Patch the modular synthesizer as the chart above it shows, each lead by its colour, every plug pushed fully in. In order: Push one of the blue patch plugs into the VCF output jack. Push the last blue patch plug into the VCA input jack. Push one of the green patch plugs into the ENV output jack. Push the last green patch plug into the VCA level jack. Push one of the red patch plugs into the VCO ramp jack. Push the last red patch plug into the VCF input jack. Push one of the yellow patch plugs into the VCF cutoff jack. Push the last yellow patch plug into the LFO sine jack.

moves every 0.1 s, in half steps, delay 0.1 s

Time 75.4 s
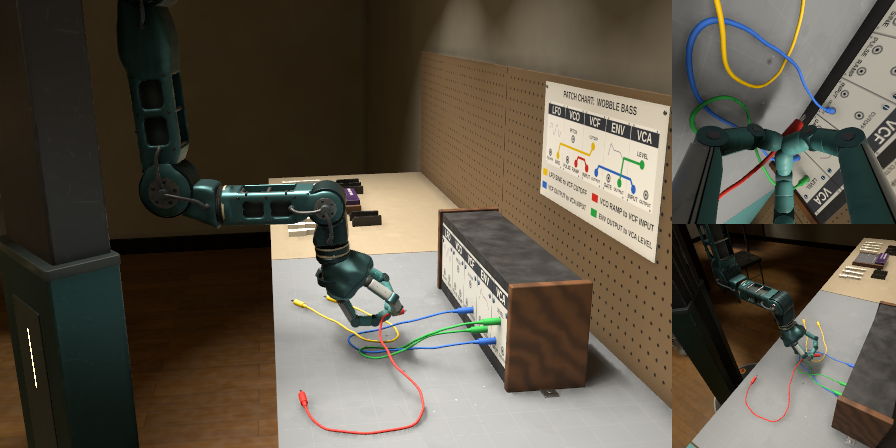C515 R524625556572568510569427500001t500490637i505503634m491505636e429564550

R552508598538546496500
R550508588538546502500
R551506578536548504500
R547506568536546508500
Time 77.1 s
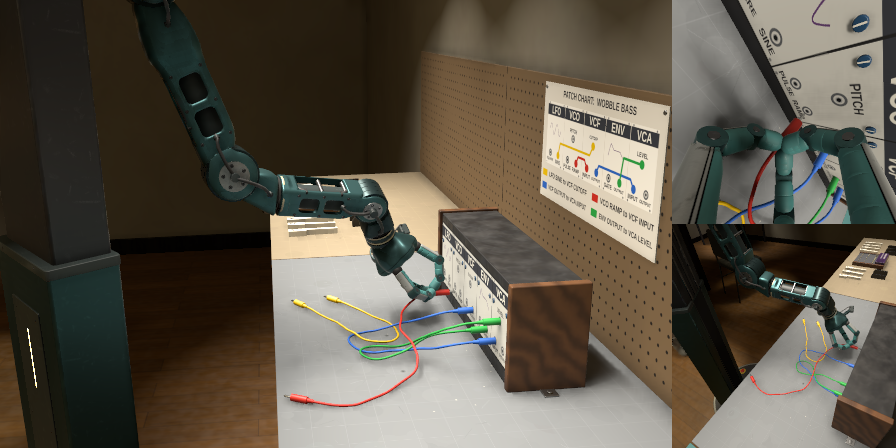C515 R546629587570571491540451423001t500490637i505503634m491505637e453560559

R508504496
R508502498
R510500500
R512498503
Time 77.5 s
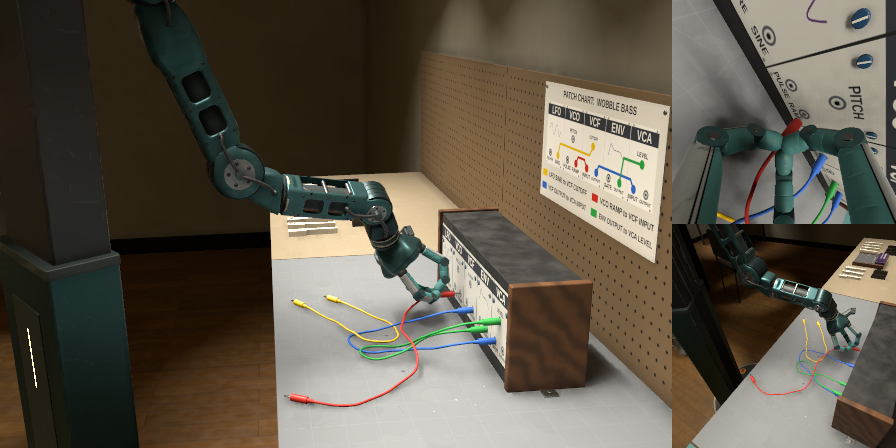C515 R548630586570571491540451423001t500490637i505503634m491505637e455559559

Rt500506496i496498498
R508498502i495497497m508495494
Rt500507495i494497496m509495493
hold
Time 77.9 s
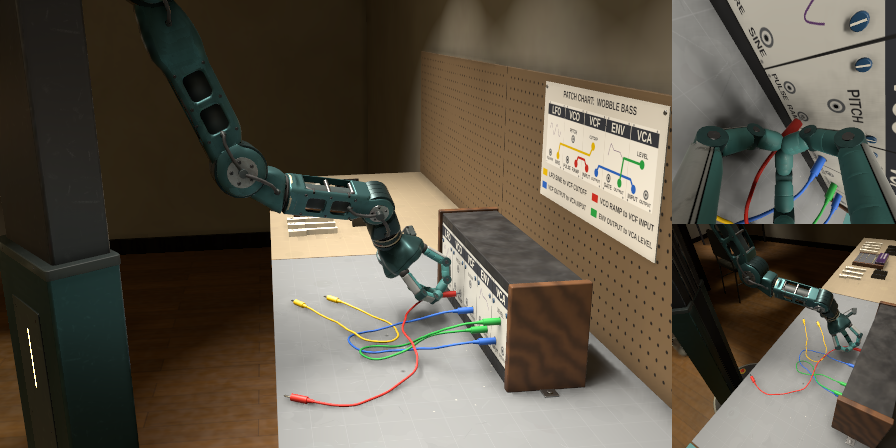C515 R549630586570571491540451423001t500490637i505503634m491505637e456559559

Rt500509494i493496495m511494492
R512496503i491495494m512493491
R518496503t500510493m512493490
R524496503
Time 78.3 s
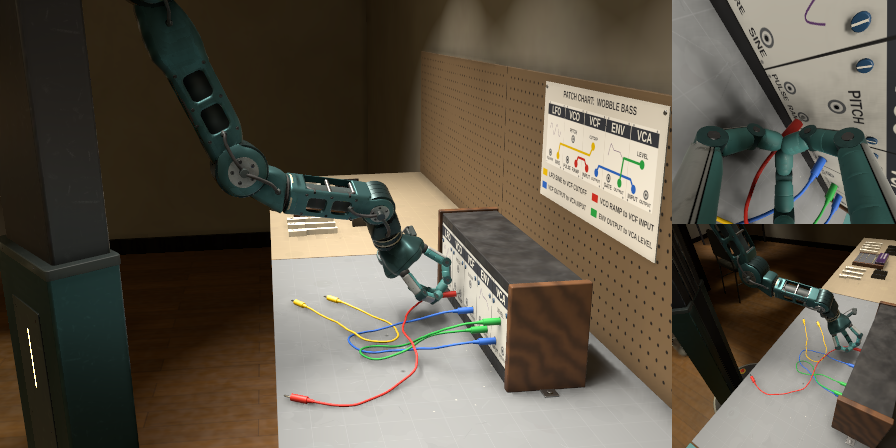C515 R549630586570571491540451423001t500490637i505503634m491505637e457558559

R522500503i491495493
R528496503
R532496503
hold
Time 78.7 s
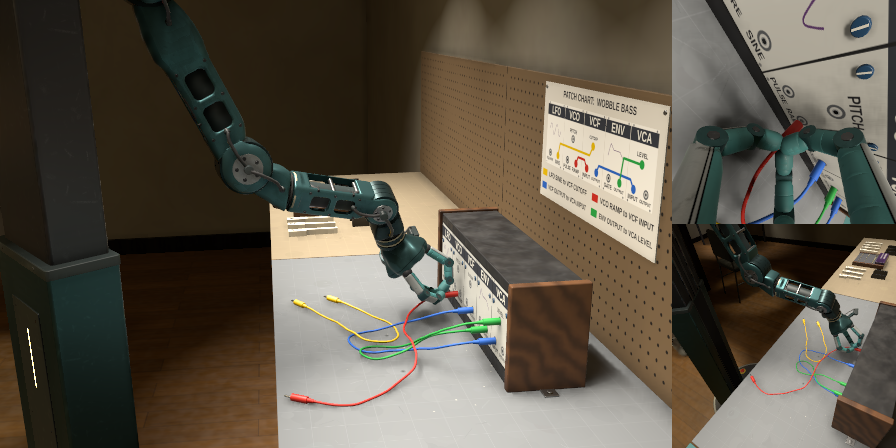C515 R550630587569572491541451423001t500489636i504502633m491505637e459557560

R530494501
hold
hold
R534494501t500512492i489494492m515491487
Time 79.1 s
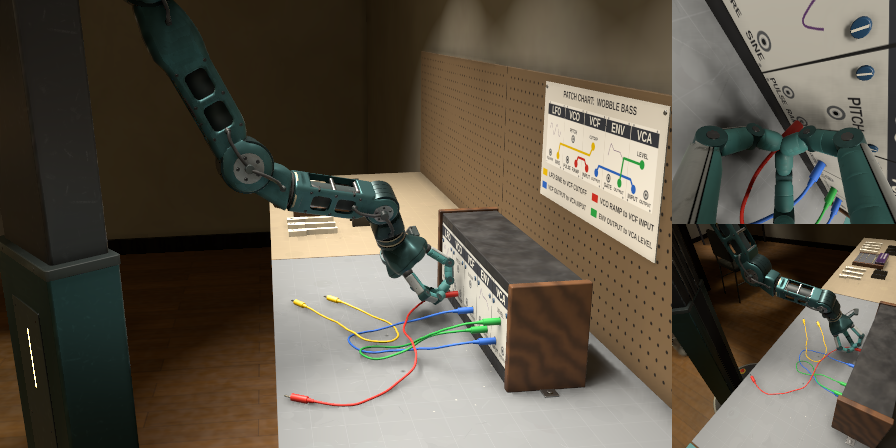C515 R551630587569572491541451423001t500489636i504502633m490506637e460557560

R536494502t500513491m516491486
R536494502
hold
R536494502
hold
Rt500515490i487492489m518489484
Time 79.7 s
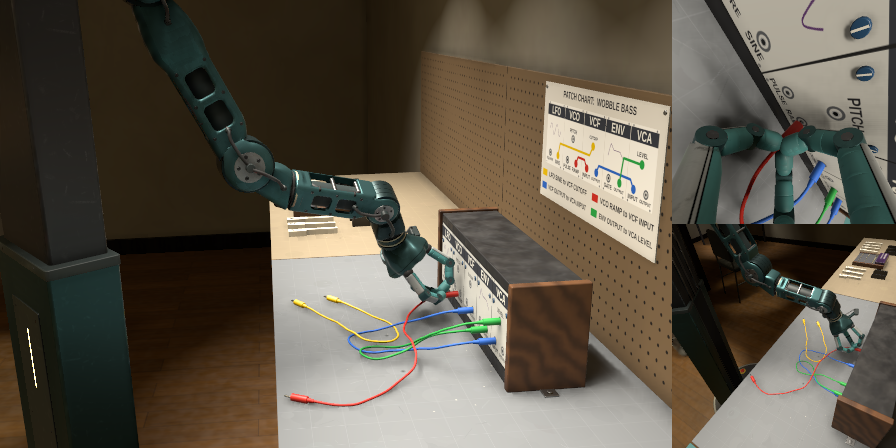C515 R551630587569572491541451423001t500489636i504502633m490506636e460557560

R540494504t500516489i485492488m520489482
R544494504
hold
Ri486492487
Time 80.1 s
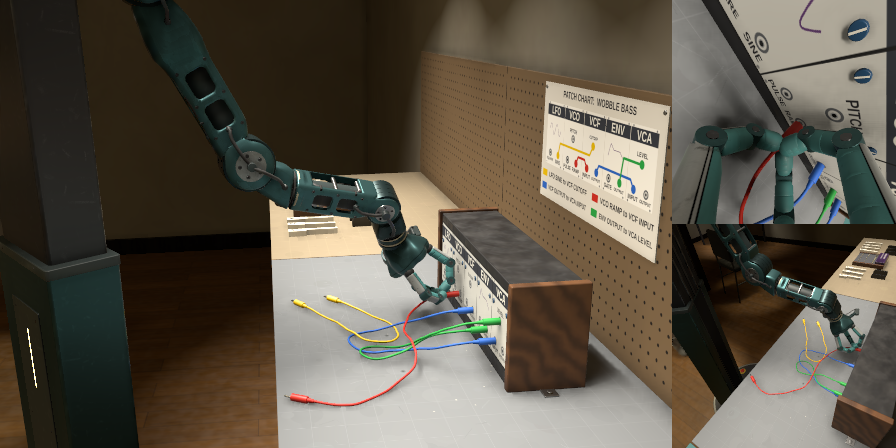C515 R552630587569571491540451423001t500489636i503502633m490506637e461556561

R536498502
hold
R534498501t500516489i486492488
R528498501t500511492i491495493m515491487
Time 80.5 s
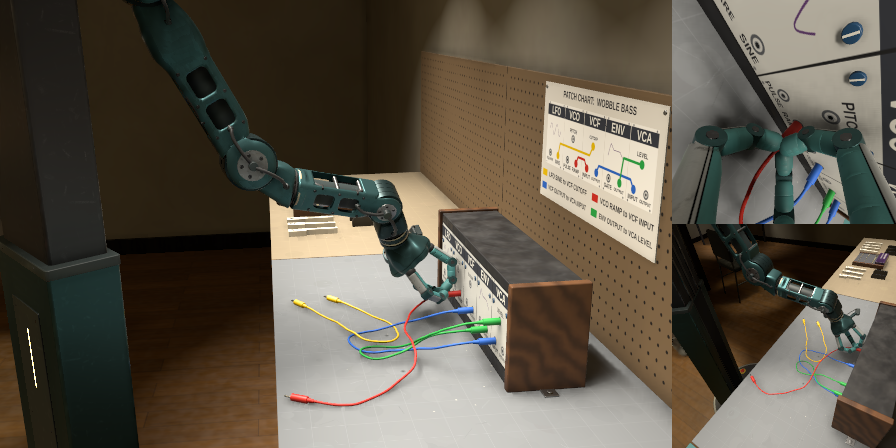C515 R552630587569572491541451423001t500489636i503502632m490506637e462556561

R520498501t500502497i502501500m504497495
R512500501t500495500i510506503m496502499
R504500500t500494501i511506504m495503500
R498500500t500494502i512507505m494503501
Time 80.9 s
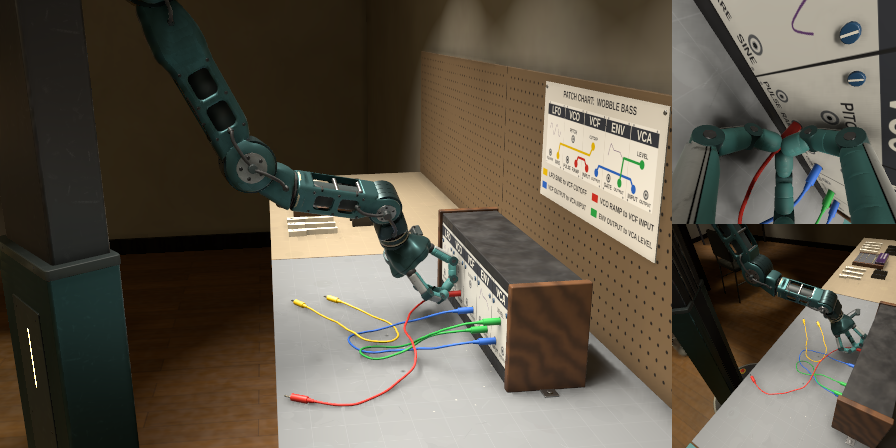C515 R553629587570571491540450423006t500487635i507504632m489507635e460557560

R490502500m497502501
R490498502t500499500i506504503
R492498500
R494500500i501500501m501500500
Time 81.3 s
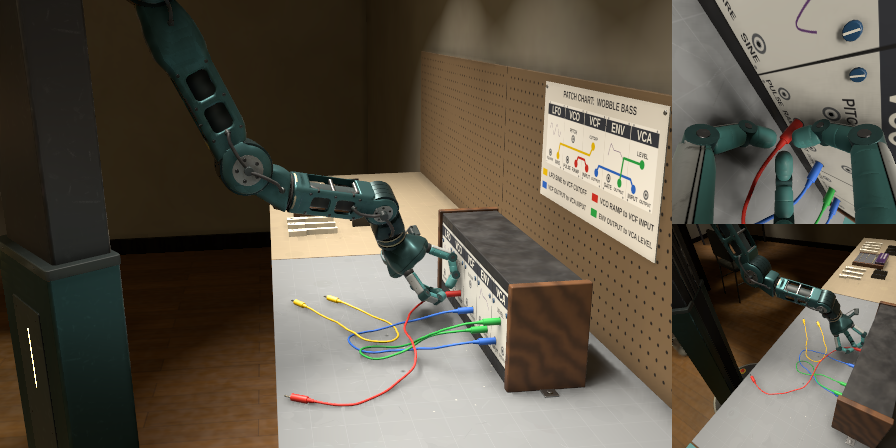C515 R551629587571570491539450423019t500482636i516509637m485509636e458558560

Ri498499500
hold
hold
R484496493496492494500t500497500i502501499m497502500
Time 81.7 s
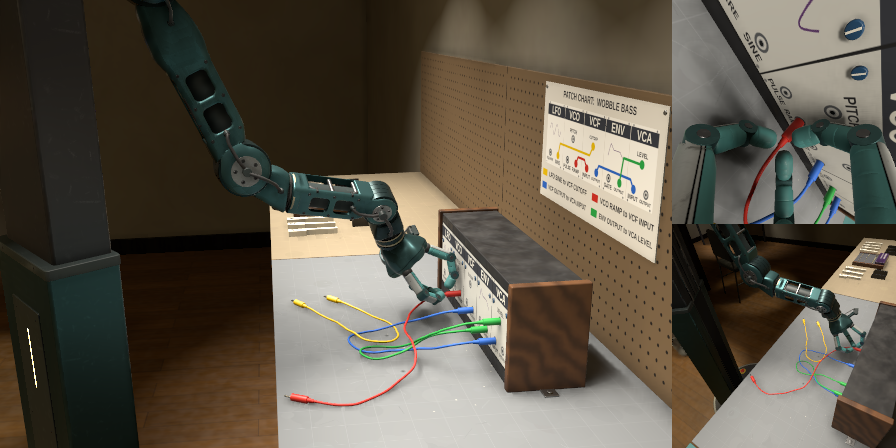C515 R551629587570570491540450423018t500483636i515509637m485509636e458558560

R468490489491482488500t500495500i504503499m495503500
R453482480483472481500
R439476473479466477500i503502500
R423470465473460477500
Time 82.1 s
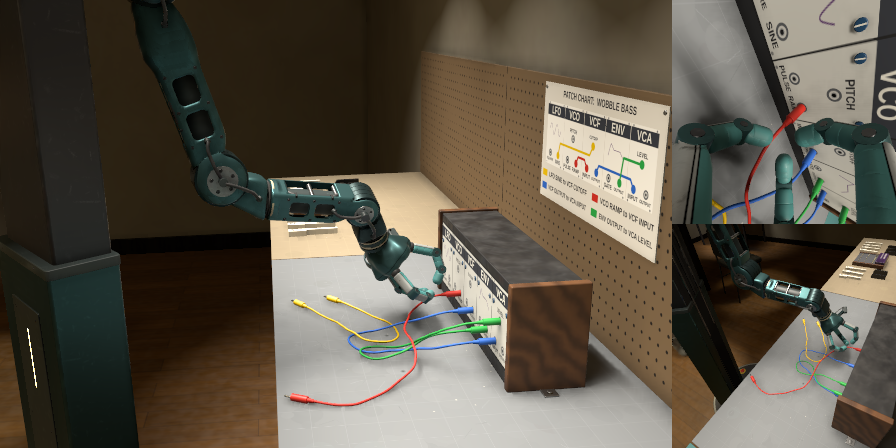C515 R543626584578562497545440434027t500478636i519511636m481511636e448561557

R416464458469456479500
R416464452465456486500
R418468448462456494500
R426474445460456502500
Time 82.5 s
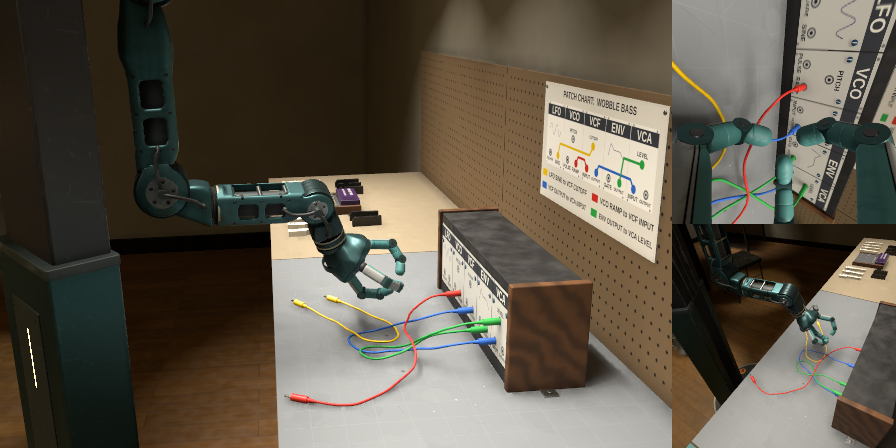C515 R525619575584553510553422467028t500478636i520511636m480511636e425564550

R433480439459456512500
R437484431463458520500
R437488421465458527500
R434492409467458529500
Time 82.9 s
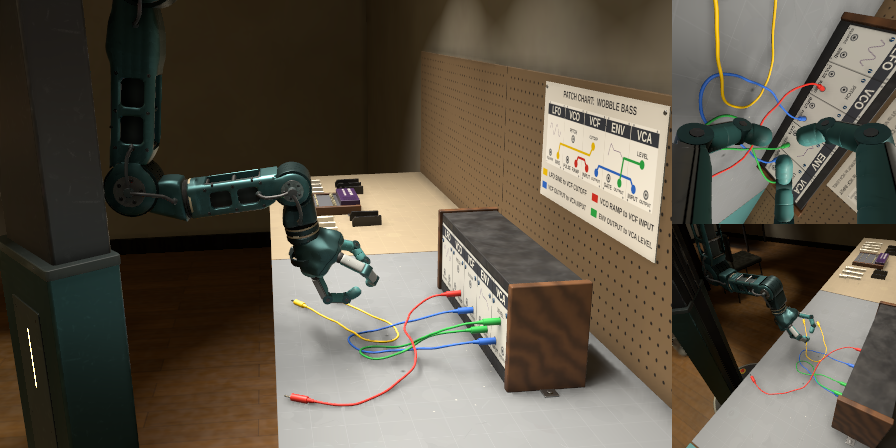C515 R510615562573565520565425509029t500478636i520511636m480511636e414563549

R430496399469460529500
R433502391469462525500
R439510387469462521500
R453526388469458523500
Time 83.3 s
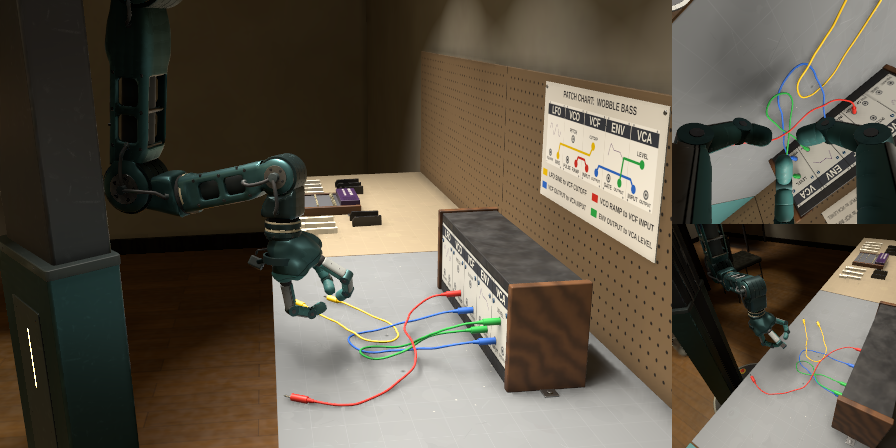C515 R494615540552582523569444545029t500478636i520511636m480511636e414563554

R469544391471456527500
R488560407485458533500
R505568424498462542500
R515560439508466548500
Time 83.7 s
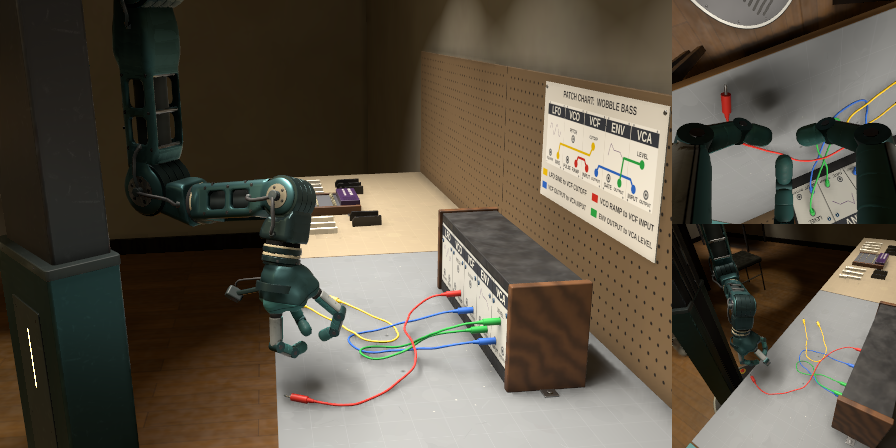C515 R487625519526594523559465573029t500478636i520511636m480511636e423564552

R516542451514468549500
R514520459516468547500
R511504466518466543500
R509496474515462533500
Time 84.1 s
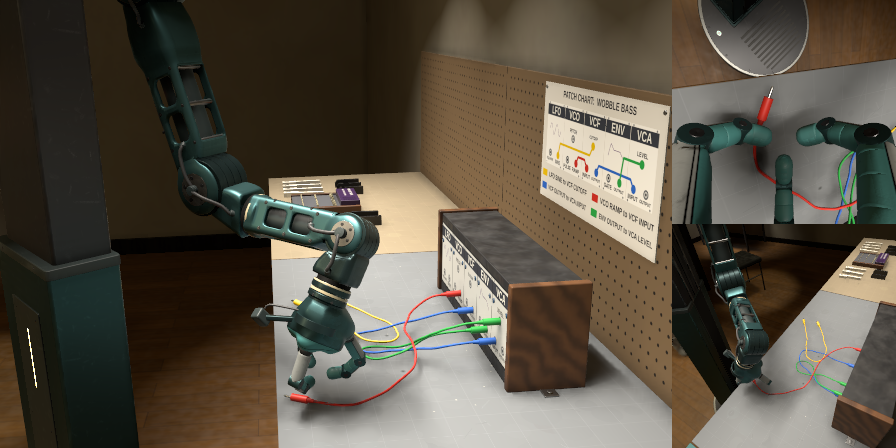C515 R489633509485592536549476583029t500478636i520511636m480511636e449561538

R505496480509462518500
R505504486502466506500
R504508492498474498500
R502506496498486498500
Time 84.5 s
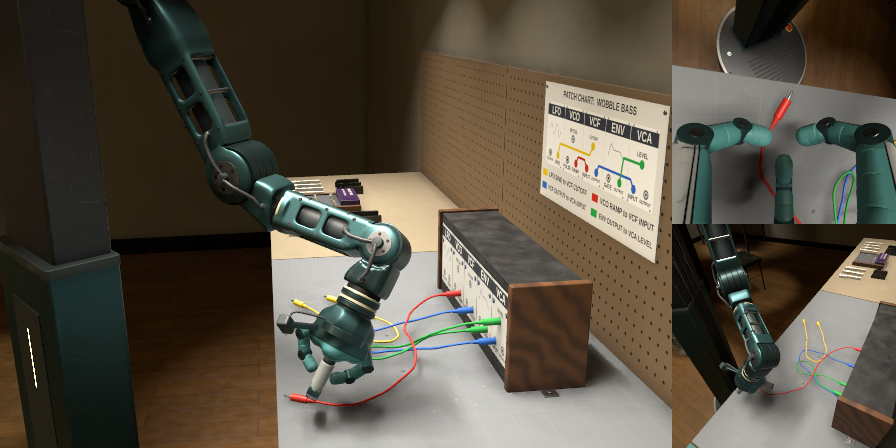C515 R490633505464587534529476593029t500478636i520511636m480511636e462555531

hold
hold
hold
R488510505
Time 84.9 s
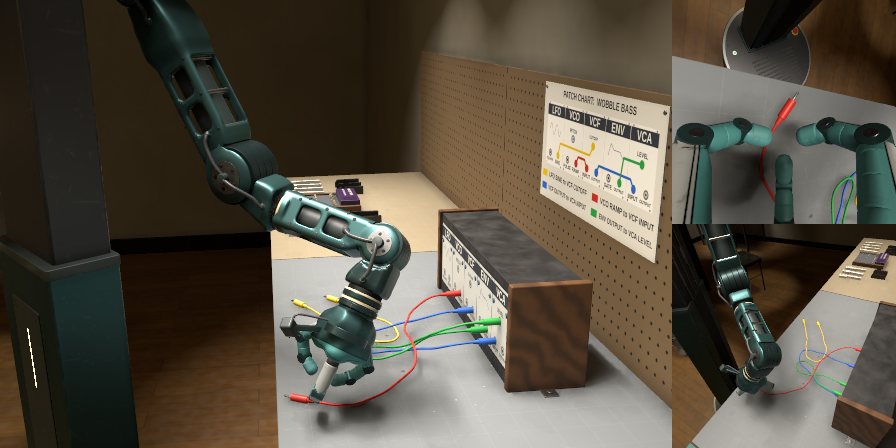C515 R491633504464587532525476594029t500478636i520511636m480511636e462555532

R476520511500502498500
R472524511
R476526509
R482524507
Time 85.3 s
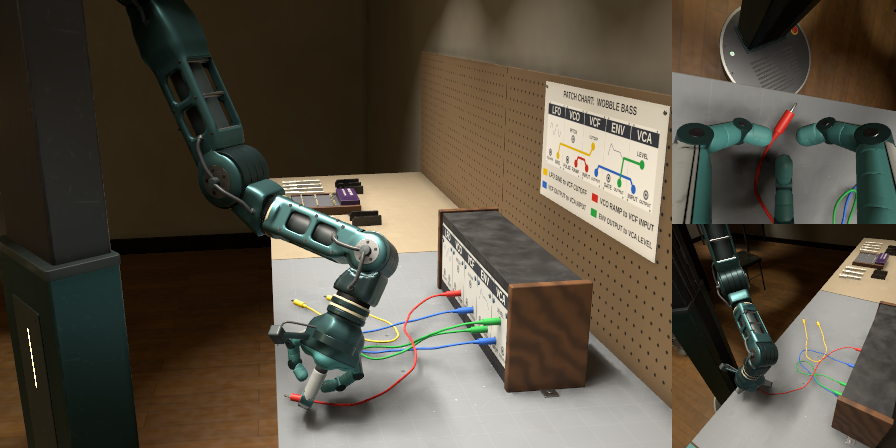C515 R486637506465588532526476594029t500478636i520511636m480511636e458557533

R486522505502502500500
R494516502
R500510500500500500500t500504500i498499500m502499500
R502508500t500505501i496498501m504498501
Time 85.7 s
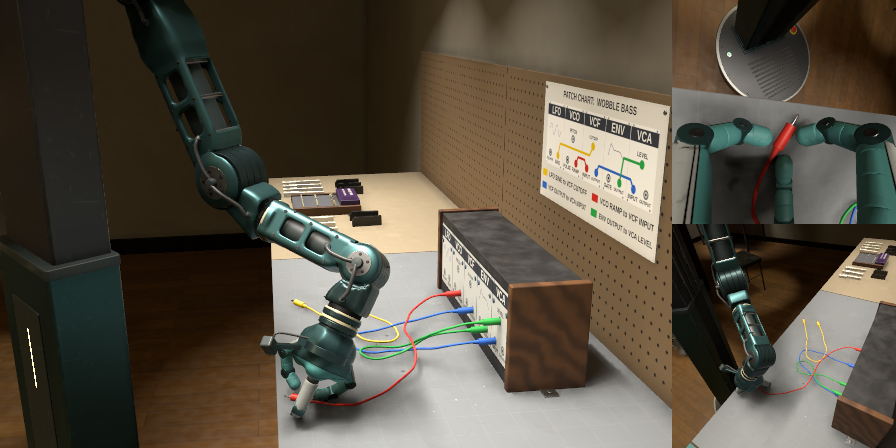C515 R484641507465587533527475593028t500478635i520511636m481511636e457557533

R502508498i496498500
R502508498i496498500m503498501
R504510500t500501499i497498498m503498499
Rt500504498i494496496m506497497
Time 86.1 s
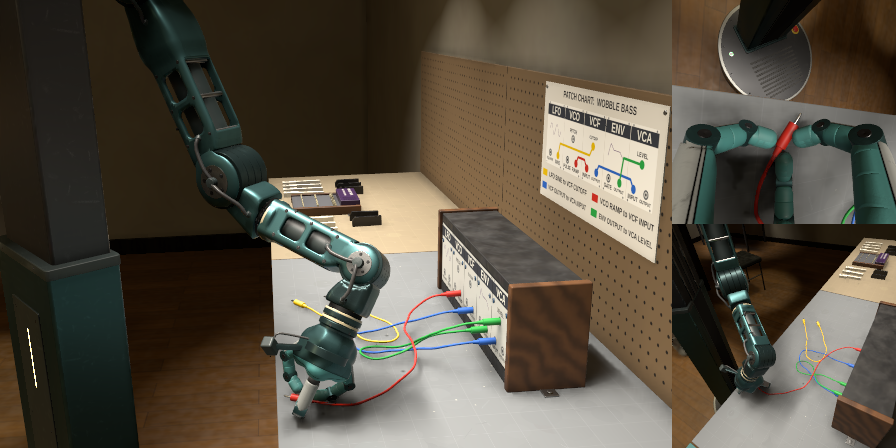C515 R484641507465588533526476593019t500483636i516509636m484509636e458557533

R502508500t500506497i492495495m508495495
Ri493496496
Rt500504498i495497498
Rt500505498i497498500m506497497
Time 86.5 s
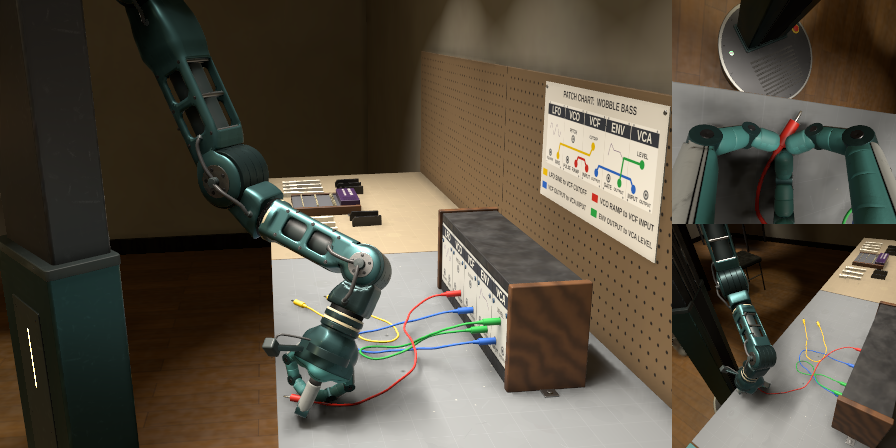C515 R485642506465588533526476593009t500486634i509505632m488507634e458557533

Ri499499501
R498500500t500505498m506496497
R498494500
R498486500t500506497i499499502m507495495
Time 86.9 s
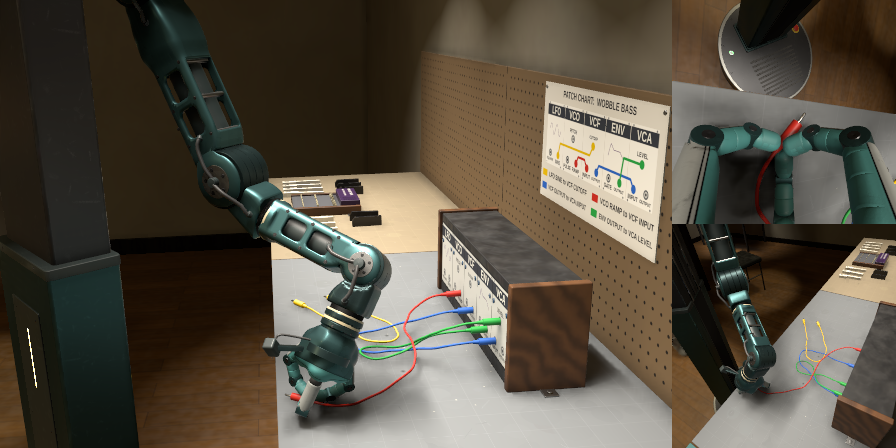C515 R484641506465588533526475593005t500488634i507504631m489506634e458557533

R500478500t500503499i501501504m504497498
R502474500i499499501
R502474498t500503499
R502478498i498499499m504498498
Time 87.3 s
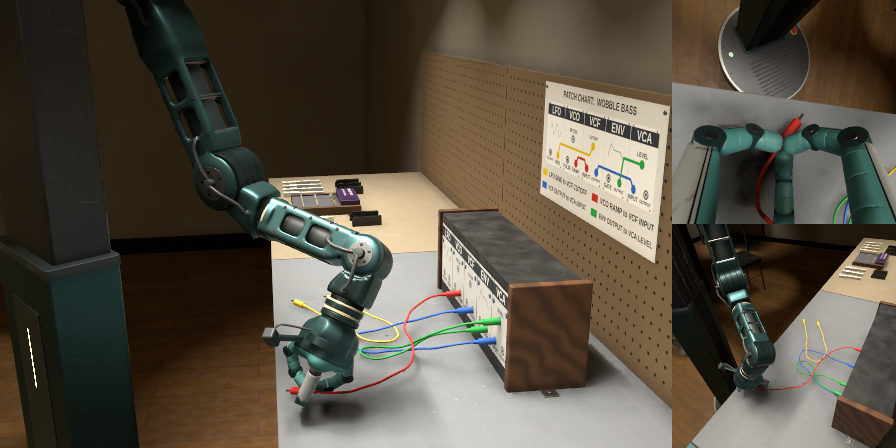C515 R485637506465588533526475593003t500489635i507504633m491505635e456557534

R502484498
R500492500t500504498m505497497
Ri498499500
hold
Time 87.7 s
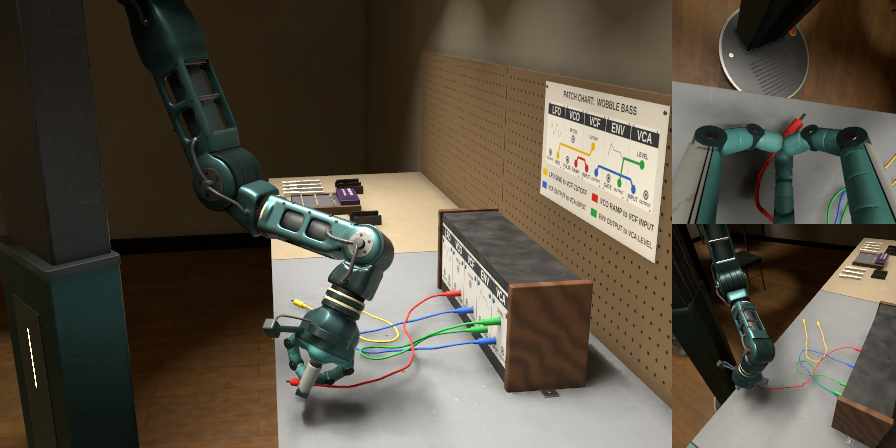C515 R485634506465588533526475593002t500490635i506504633m491505635e455558534

hold
R502494500500510498500
R506490502498522494500
R510488508497532486500
